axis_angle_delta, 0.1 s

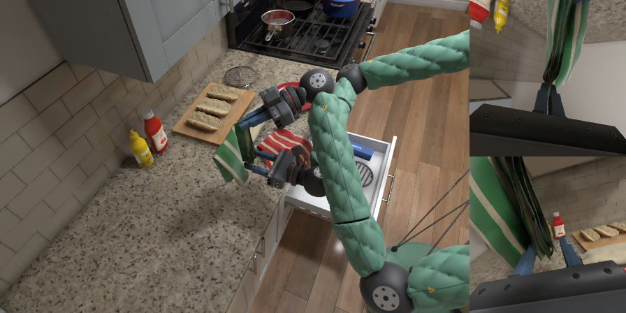R 847 -71 644, 92 -39 0, -39 -92 0, 46. L 862 -54 810, 89 33 -31, -35 94 1, 5. Base. Camera 796 518 1366, 11 -64 -76, -99 -7 -8

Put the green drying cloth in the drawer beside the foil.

right position: 0.4 -0.2 0.1; rotation: -0.65 -0.67 0.35 0.1
left position: 0.0 0.0 0.0; rotation: 0.13 -0.18 0.97 0.1; gripper: 0.3
base: 0.0 0.0 0.0
